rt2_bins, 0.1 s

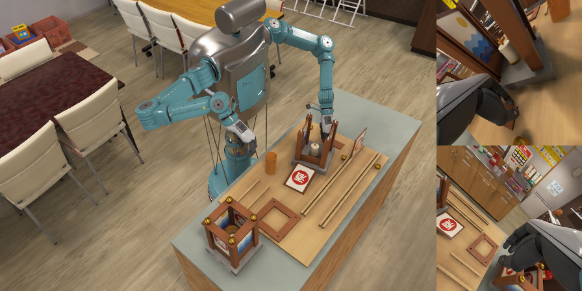R 401 -361 1156, 0 0 -100, 100 0 0, 16, tips 15 31 124, 21 63 126, 4 62 125. L 463 166 827, -2 1 -100, -74 67 2, 3, tips 16 -34 123, 16 -60 124, 6 -44 70. Base. Camera 978 -998 2101, -52 45 -73, 72 69 -10

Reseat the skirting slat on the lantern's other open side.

0 128 128 128 128 128 128 212 128 128 128 128 128 128 128 128 128 131 130 128 128 128 135 243 128 128 128 128 128 128 128 128 127 128 128 128
